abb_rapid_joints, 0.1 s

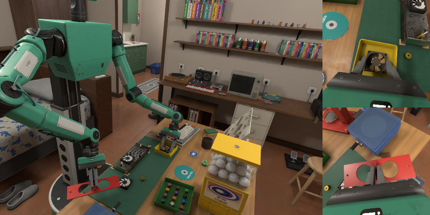R joints 70 51 -128 110 -161 70 137, 471 -365 101, 43 -36 -83, -65 -76 0, 7. L joints 21 5 -7 62 43 -83 86, 594 142 29, -2 -58 -81, -100 5 -1, 59. Torso joints 847. Camera 963 -807 773, -38 83 -41, 89 45 8
T_ROB_R: MoveAbsJ [70.0,50.6,-128.3,110.2,-161.3,70.3,137.1], vmax, fine, tool0;
T_ROB_R: g_MoveTo 6.7;
T_ROB_L: MoveAbsJ [21.0,5.1,-6.7,62.1,43.1,-83.0,86.1], vmax, fine, tool0;
T_ROB_L: g_MoveTo 58.7;
Set_torso [847.1];

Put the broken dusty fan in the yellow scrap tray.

T_ROB_R: g_MoveTo 0.5;
T_ROB_L: MoveAbsJ [21.0,5.2,-6.7,62.1,43.1,-83.0,86.0], vmax, fine, tool0;
T_ROB_L: g_MoveTo 73.7;
